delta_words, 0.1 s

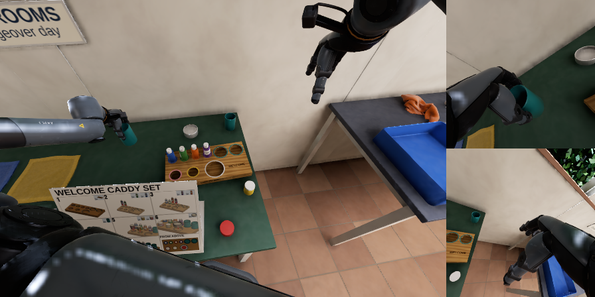R 220 235 382, 0 100 0, 28 0 96, 96, tips 17 -13 122, 29 106 123, 6 107 125, -18 107 121. L -415 536 514, 0 100 -1, 24 -1 -97, 53, tips 16 -11 124, 27 -81 124, 6 -80 125, -13 -42 57. Base. Head 16 52. Camera 732, 0 79 62, 100 0 0

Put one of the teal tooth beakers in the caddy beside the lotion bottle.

R right 1 tipaway 0t500500500 L right 45 up 2 away 1 tipaway 0 close 15t501487499i500505500m500508499r500501500 B500500500
